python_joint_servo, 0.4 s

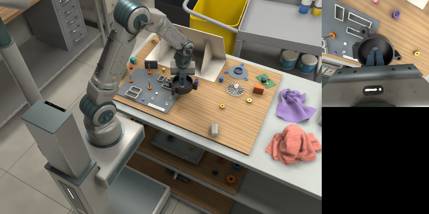R joints 23 26 1 117 -1 37 -48, 470 -165 117, 0 0 -100, 46 -89 0, 6. Torso joints 524. Base. Camera -474 -606 1180, 55 33 -77, 48 -88 -3
arm.servo_j([0.397, 0.459, 0.019, 2.041, -0.016, 0.644, -0.842])
arm.gripper.move(0.006)
torso.move(0.524)
base.move(0.000, 0.000, 0.000)

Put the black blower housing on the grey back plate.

arm.servo_j([0.317, 0.395, 0.184, 2.118, -0.116, 0.642, -1.097])
arm.gripper.move(0.000)
